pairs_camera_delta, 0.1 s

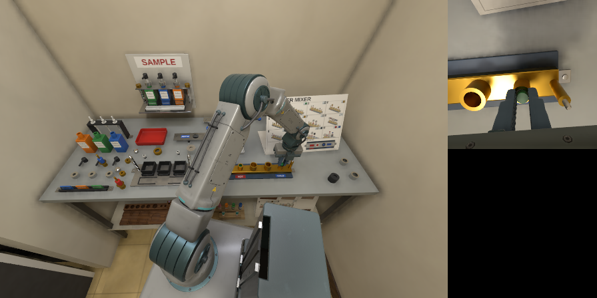R 282 68 830, 0 66 75, 100 -2 2, 15. Base. Head -77 49. Camera 737, 0 -66 -75

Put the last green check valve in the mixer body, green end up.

position x=-1 y=+0 z=+0 grip=-15 | base forward=+0 left=+0 turn_left=+0.0
